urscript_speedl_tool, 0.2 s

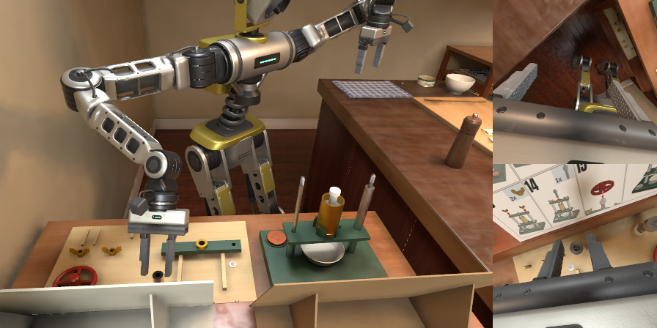R -153 546 453, -1 82 -57, -100 0 2, 36. L 406 292 1079, 0 100 0, -69 0 -72, 110. Base. Camera 703, 3 54 84, 100 -5 0

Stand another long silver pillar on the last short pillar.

speedl(in_tool([-0.020, 0.000, 0.028, 0.00, 0.00, 0.00]), a=5) # right
rq_move(171) # right
speedl(in_tool([0.000, 0.000, 0.000, 0.00, 0.00, 0.00]), a=5) # left
rq_move(0) # left
set_base([0.000, 0.000, 0.00])
